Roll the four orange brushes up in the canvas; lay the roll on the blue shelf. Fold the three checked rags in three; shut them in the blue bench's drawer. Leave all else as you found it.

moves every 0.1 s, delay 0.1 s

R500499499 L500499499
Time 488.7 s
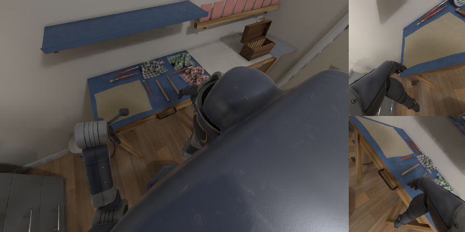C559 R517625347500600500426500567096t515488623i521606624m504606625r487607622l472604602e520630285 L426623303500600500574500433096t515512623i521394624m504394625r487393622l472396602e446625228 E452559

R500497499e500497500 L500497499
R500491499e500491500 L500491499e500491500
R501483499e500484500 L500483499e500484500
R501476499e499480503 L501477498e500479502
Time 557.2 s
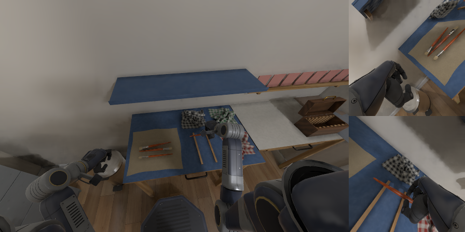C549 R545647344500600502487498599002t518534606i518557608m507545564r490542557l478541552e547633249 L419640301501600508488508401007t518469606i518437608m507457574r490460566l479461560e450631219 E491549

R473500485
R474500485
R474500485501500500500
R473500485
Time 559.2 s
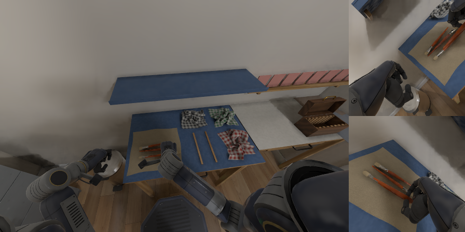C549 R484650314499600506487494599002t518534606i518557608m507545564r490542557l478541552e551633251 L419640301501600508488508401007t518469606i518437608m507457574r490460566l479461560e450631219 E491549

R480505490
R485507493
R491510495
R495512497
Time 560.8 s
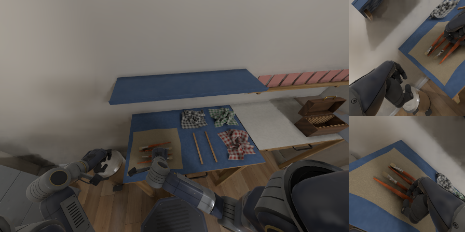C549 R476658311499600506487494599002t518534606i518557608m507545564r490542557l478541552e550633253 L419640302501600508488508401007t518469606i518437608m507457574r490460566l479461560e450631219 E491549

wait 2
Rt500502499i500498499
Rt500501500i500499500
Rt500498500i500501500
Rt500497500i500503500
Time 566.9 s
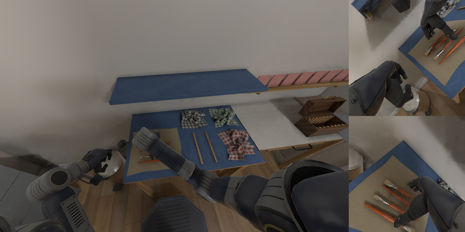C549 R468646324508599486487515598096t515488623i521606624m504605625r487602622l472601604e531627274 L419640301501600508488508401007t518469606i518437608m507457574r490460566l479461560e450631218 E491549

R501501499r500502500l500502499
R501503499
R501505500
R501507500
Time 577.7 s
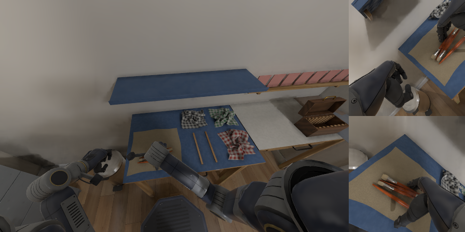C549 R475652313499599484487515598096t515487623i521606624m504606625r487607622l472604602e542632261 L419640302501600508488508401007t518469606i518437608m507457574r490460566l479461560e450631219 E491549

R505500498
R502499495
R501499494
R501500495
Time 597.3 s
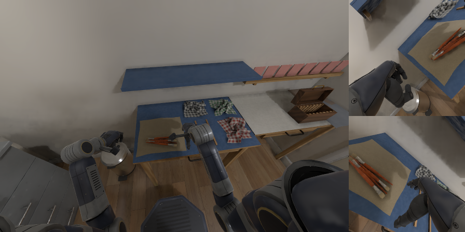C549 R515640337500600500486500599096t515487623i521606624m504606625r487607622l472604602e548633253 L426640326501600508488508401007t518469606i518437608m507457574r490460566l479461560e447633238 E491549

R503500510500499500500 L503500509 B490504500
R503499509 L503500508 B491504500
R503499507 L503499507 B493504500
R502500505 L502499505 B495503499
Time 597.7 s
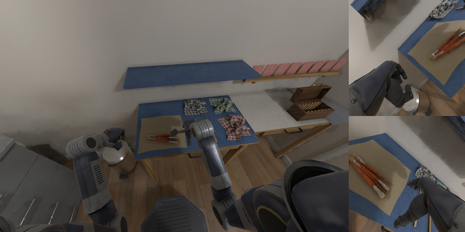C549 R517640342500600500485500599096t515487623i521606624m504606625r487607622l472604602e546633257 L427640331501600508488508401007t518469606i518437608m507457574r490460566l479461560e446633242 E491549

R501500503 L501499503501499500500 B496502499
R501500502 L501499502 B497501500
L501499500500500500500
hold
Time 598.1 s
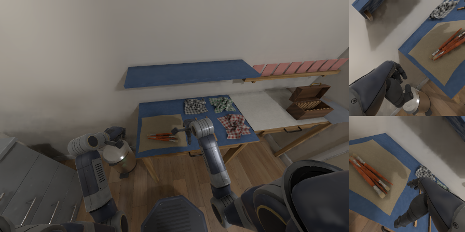C549 R517640343500600500485500599096t515487623i521606624m504606625r487607622l472604602e546633258 L427640332501600509489509401007t518469606i518437608m507457574r490460566l479461560e446633242 E491549

hold
hold
L500500499
hold
hold
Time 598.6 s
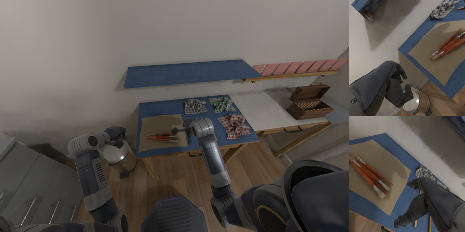C549 R517640343500600500485500599096t515487623i521606624m504606625r487607622l472604602e546633258 L427640332501600509488509401007t518469606i518437608m507457574r490460566l479461560e446633242 E491549

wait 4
Lt500500501i500500501
Lt500505506i499494508m499500507
Lt500515515i500479517m498494526
Lt498533517i502466515m498469545
Lt500536510i505469507m497444541
Lt499526502i505483501m499450524
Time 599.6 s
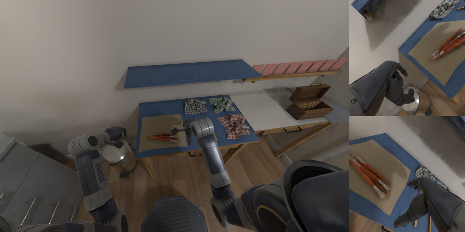C549 R517640343500600500485500599096t515487623i521606624m504606625r487607622l472604602e546633258 L427640332501600509488509401054t517493624i519408626m503440613r490460566l479461560e446633242 E491549

Lt498512498i504493499m503470504
Lt498504499i502496499m503486499
hold
hold
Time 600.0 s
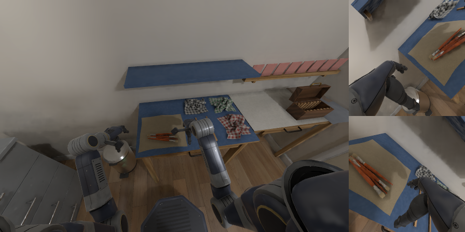C549 R517640343500600500485500599096t515487623i521606624m504606625r487607622l472604602e546633258 L427640332501600509488509401096t516511623i523397625m505398625r490460566l479461560e446633243 E491549

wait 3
Ri501500500r500499500
Ri502500500r500481501l501495503
Ri502500500m501500500r501451490l503469506
Ri502501499m502500500r502438461l507441489
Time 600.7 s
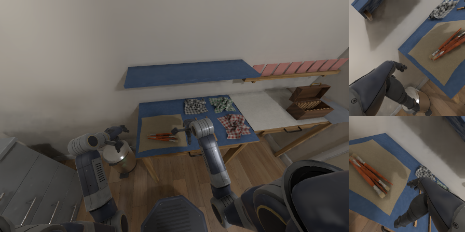C549 R517640343500600500485500599096t515487623i522604625m504606625r487594623l472600604e546633258 L427640332501600509488509401096t515512623i523394624m506394625r490460566l479461560e446633242 E491549

Rr502458450l506443460
Rr501484459l503470453
Rl500496472
Rr501500494l500501490
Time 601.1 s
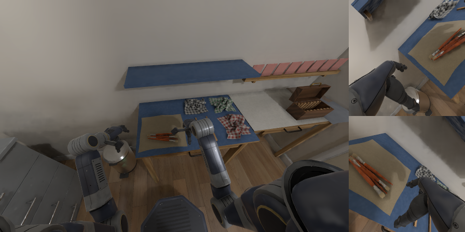C549 R517640343500600500485500599096t515487623i523602626m506606625r489540570l478538565e546633258 L427640332501600509488509401096t515512623i523394624m506394625r490460566l479461560e446633242 E491549

Rr501500498l500501497
Rr500500498
Rr500500499l501500499
hold
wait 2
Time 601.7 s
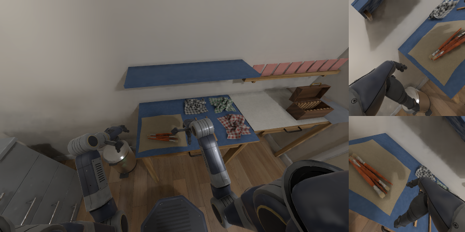C549 R517640343500600500485500599096t515488623i523602626m506606625r490540566l479539560e546633258 L427640332501600509488509401096t515512623i523394624m506394625r490460566l479461560e446633242 E491549

hold
Rt500502501i501502499m500498500 Li500501500m500501500
R500500499t500515502i501493500m500490501 L502500499t500492501i500509501m500509500
R500501498t500517501i500491499m500487500 L504501498500499500500t500489501i500513501m500512500
R499502496t500513500i500492499m500488500 L507502497499498500500t500488501i500514501m500512500
R498503495t500510500i500491500m500488500 L510502497499497500500t500488500i500512500m500512500
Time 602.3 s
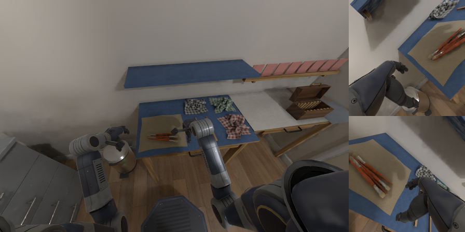C549 R517641342500600500485500599074t515504624i524592625m506593625r490540566l479539560e546633257 L429641332501600508490508401080t515501624i523408626m506405625r490460566l479461560e446633241 E491549

R498504495t500514500i500488500m500488500 L512504497499496500500t500488500i500511500m500512500
R498504495t500514500i500488500m500488500 L514505496499496500500t500488500i500511500m500512500
R498504494t500511500i500490500m500488500 L514505496499496500500t500488500i500511500m500512500
R498505494t500509500i500488500m500488500 L514505496499496500500t500489500i500512500m500512500
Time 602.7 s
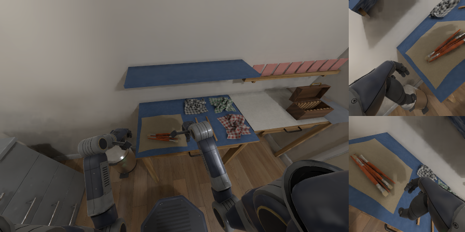C549 R516643340500600500485500599045t515518624i524578626m506578625r490540566l479539560e547633254 L435643330501600506496506400050t515486625i523422626m506421625r490460566l479461560e446633237 E491549

R497505494t500500499i500498500m500499500r500500499 L514504496499496500500t500491500i500506500m500510500
R497505494t500506499i500496499m500497499r500500497l500500498 L514505496498496500500t500496500i500505500m500505500
R498505494t500499500i500499500m500499500r500501500l500501500 L514505496498496500500t500497500m500503500
R498505494t500503500i500496500m500496500r500501500l500501500 L514505496499496500500t500500499m500501500
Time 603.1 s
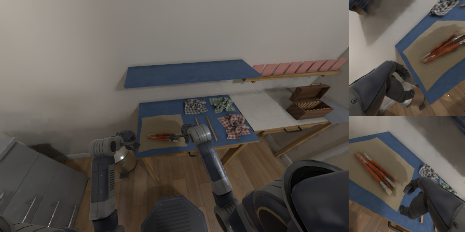C549 R514646338500600500485500599034t515523624i524572625m506573625r490540565l479539559e549633251 L441646329500600504503504400033t515478625i523430626m506430625r490460566l479461560e445633234 E491549

R497505494t500500501r500500501l500500501 L515505496499496500500t500495499i500503499m500503499r500499499l500499498
R497504494t500502500i500499500m500499500 L514505496499495500500t500498500i501500500m501500500r500499500l500499500
R498504494t500507499i500497499m500497499r500500498l500500498 L514505496499496500500t500497500i500502500m500501500l501500500
R498505494t500502500i500498500m500499500r499500500l501500500 L514505496498496500500t500500501i500499500m500499500r500500501
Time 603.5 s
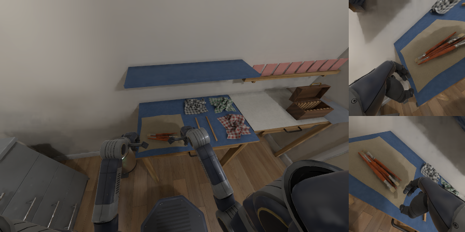C549 R513648335500600500485500599029t515526624i524569625m506570625r490540565l478539559e550633249 L447648327500600502509502400029t515475624i524432625m506431625r490459566l479461559e444633231 E491549

R498505495t500499500i500500501r500500501 L513504496498496500500
R498504496i500501501l500500501 L511503497499497500500m500499500
R498502496i500501500 L508502498500498500500
R499501497 L504501498500499500500
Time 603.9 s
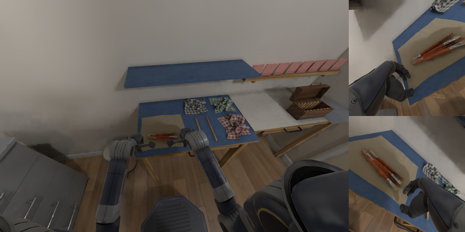C549 R512650334500600500485500599029t515525624i524569626m506570625r490540566l479539559e550633247 L452650326500600500514500401029t515476625i524431625m506431625r490460566l479461560e444633231 E491549

L502500499
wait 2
L500500499
hold
R500501499 L500501499
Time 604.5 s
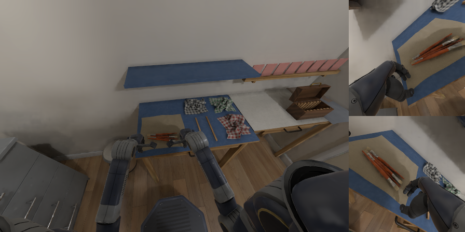C549 R512650334500600500485500599030t515525624i524569626m506570625r490540566l478539559e551633246 L452650326500600500514500401030t515476625i524431625m506431625r490460566l479461560e444633231 E491549

R500503499 L500503499
R500505499 L500504499499500500500
R500505500499500500500 L500505499
R500506500 L500506500
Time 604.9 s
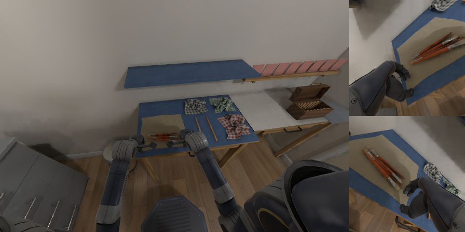C549 R512652334500600500485500599030t515525624i524570626m506570625r490540566l478539559e551633246 L452652326500600499514499401030t515475625i524431625m506431625r490460566l479461560e443633230 E491549

R500506500 L500506499
R500504499 L500504499499500500500
R501503499500500500500 L500503499
hold
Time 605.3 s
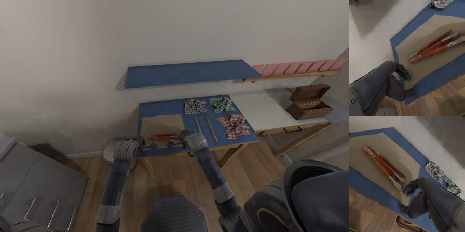C549 R512654334500600499485501599030t515525624i524570626m506570625r490540566l478539559e551633245 L452654326500600498514498401030t515475625i524431625m506431625r490460566l479461560e443633230 E491549

hold
hold
R499500499 L501501499
R499501499
hold
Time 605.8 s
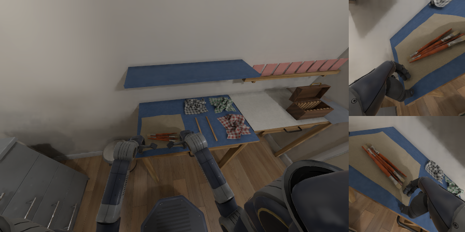C549 R512655334500600499485501599030t515525624i524570626m506570625r490540566l478539559e551633245 L452655326500600498514498401030t515475625i524431625m506431625r490460566l479461560e443633230 E491549

hold
L500500500
hold
L500500499
R501501500 L500501499
hold
R500501499 Li500499501
Lm500500501
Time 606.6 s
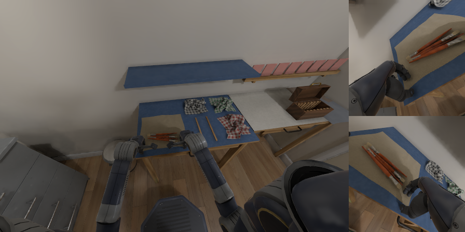C549 R512655334500600499485501599030t515525624i524569625m506569625r490540566l478539559e551633245 L452655326500600499514499401029t515476625i523432626m506431625r490460566l479461560e443633230 E491549

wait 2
R500502499 L500502499
L500503499i501498500
Rm501500501 Lm500499500
hold
Li500497500
hold
Rt500503500i500496500m500496500 Lt500494499i500503500m500503500
R500503500t500504500i500495500m500495500 Lt500493499m500504500
Ri500495500m499495500 L500502500i500504500m500504500
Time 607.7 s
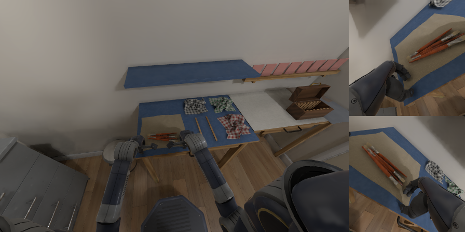C549 R512655334500600499485501599026t515526624i524567625m507566625r490540566l478539559e551633246 L452655327500600499514499401025t515473624i524432625m506433625r490460566l479461560e443633230 E491549

R500502500498500499500t500503500i500495500m500496500 L500502500t500496500i500504500m500504500
Rt500503500i500496500m500497500 L500502500498500500500i500504500m500504500
R500502500t500503500 L500502500i500504500
R501502500499500500500t499500500i500499500 L499502500t500498499i500501500m500501500
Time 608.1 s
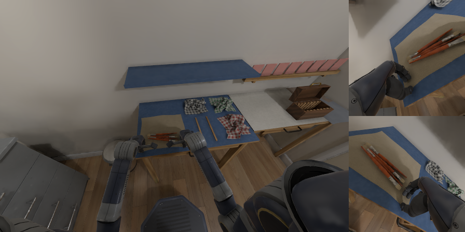C549 R512655335501600498485502599017t515530624i524562625m507561625r490540566l478539559e551633247 L452655327500600498514498401015t515468624i524437625m506438625r490460566l479461560e444633231 E491549

R501502500498500500500t500505499i500497499m500497499r500500499l500500499 L499502500t500492498i499503499m500503499r500500498l500500498
R500502500t501510497i499495498m499495498r500500497l501500497 L500502500499500500500t501487496i499505499m500506498r500500497l500500497
R500502500t501513496i499494498m499494498 Li499505499r500500497
Rt501509497r500500497l501501497 Lr500500497l501500497
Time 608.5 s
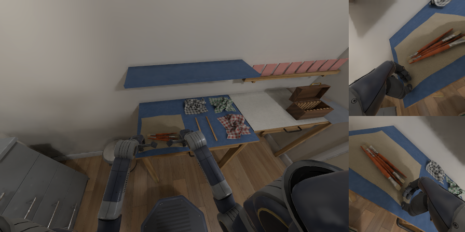C549 R512655336500600497485503599005t516537622i523557624m506557624r490540564l479539558e550633248 L452655328500600497514497401001t516458621i523442624m506442623r490460564l479461557e444633232 E491549

Rt499493503i501505502m500503502r500500502l500500502 Lt499511503i501496501m500496502r500500502l500500502
Rm501506503r500500502l500500502 Li501495502r500500502l500500502
Rt499487503i501512503m501510502 L499500499t499514503i502490502m500492502
R500498499501500500500t500483501i500521502m501520501r500500502l500500502 L500498500500500500500t500516501i501480501m500483501r500500502l500500502
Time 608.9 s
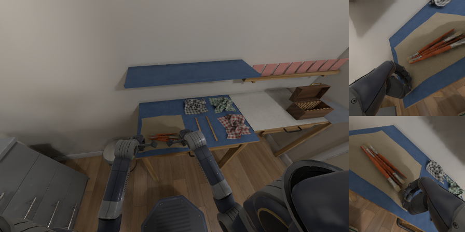C549 R512655336501600497485503599008t515535624i523558624m506558624r490540565l479539558e550633248 L452655328500600497514497401009t515465623i523441624m506441624r490460564l479461558e444633232 E491549

R500495500502500500500t500474499i499528500m500529499 L500495500501500500500t500521501i501470500m500475500
R500493500502500500500t500474500i499536497m500527499 L500492499502500500500t500525500i499464497m500474499
R500491498502500501500t500483500i500519498m500515500 L500492498503500500500i499483499m500483500
R500494496i501504500m500505501 L501495496i499498500m500493500
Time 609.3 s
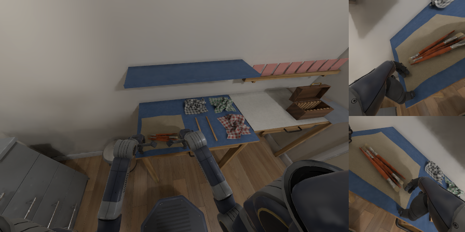C549 R512653335500600499485501599070t515507624i523594624m507589624r490540566l479539560e550633247 L452653327501600499514499401066t515490625i524405624m506413625r490460566l479461560e444633231 E491549

R501498494501500500500i501494502m500500501 L501498494i500507502
R501499494i500495501 L501499494i500505501m500501500
R501499495 L501499494
R501499495i500499500 L501499494
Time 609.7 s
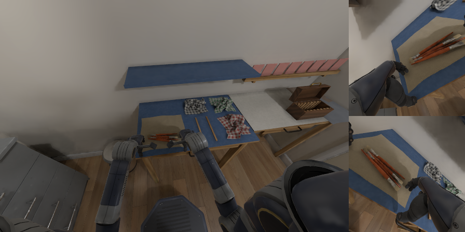C549 R512652334500600500485500599073t515503625i524591625m507591626r490540566l479539560e551633245 L452652326500600500514500401072t515496624i523409626m506409625r490460566l479461560e443633229 E491549

R501499494 L501499494
R501499494 L501499494
R501499494 L501499494
R501499494 L501499494
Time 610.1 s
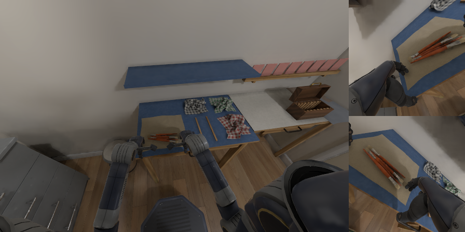C549 R512652332500600500485500599073t515503625i524590625m507591626r490540566l479539560e552632244 L453652324501600500514500401072t515496624i523410625m506410625r490460566l479461560e443632227 E491549

R501500494 L501499494
R501500494 L501499494
R501499494 L501499494
R501499495 L501499494
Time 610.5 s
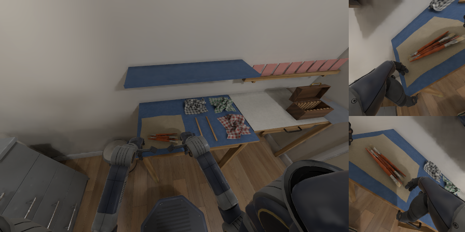C549 R513652329500600500485500599073t515503625i524590625m507591626r490540566l479539560e553632241 L453651321500600500514500401072t515496624i523410625m506410625r490460566l479461560e442632225 E491549

R501500494 L501500493501500501500
R501501491504500501500 L502502493504500501500
R501503489509500501500 L502503493508500501500
R501504491511500501500 L501504494511500502500
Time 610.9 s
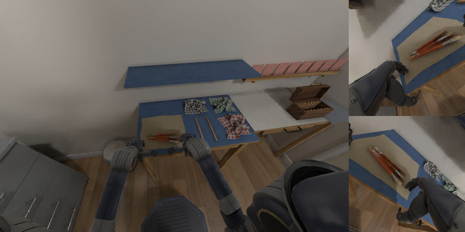C549 R513652326499600505486495599073t515503625i524590625m507591626r490540567l479539560e557630234 L454652318499600505514505401072t515496624i523410625m506410625r490460566l479461560e439630218 E491549

R501504496511500502500 L500505496511500502500
R501505499511500502500 L500506498511500501500
R500506499510500501500 L500506499511500501500
R500506498510500501500 L500505498510500502500
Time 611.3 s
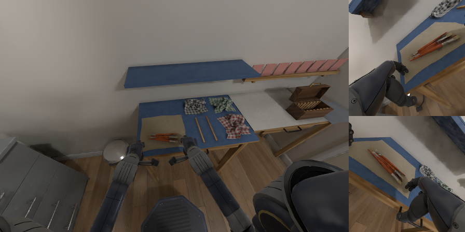C549 R513654326497598521486479597073t515503625i524590625m507591626r490540567l479539560e562627224 L454654318497598521514522403072t515496624i523410625m506410625r490460566l479461560e436627207 E491549

R501506498511500502500 L500505498510499502500
R501505499511500502500 L500505499511500501500
R501505499511500502500 L501506499511500501500
R500506499511500502500 L500506499511500502500
